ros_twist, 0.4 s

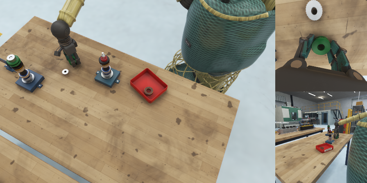R 847 -178 22, 0 0 -100, 29 -96 0, 54. Camera 805 639 966, -20 -44 -87, -92 39 1

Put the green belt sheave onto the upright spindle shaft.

twist: {linear: {x: 0.001, y: 0.000, z: 0.009}, angular: {x: 0.00, y: 0.00, z: 0.00}}
gripper: {position: 0.044}
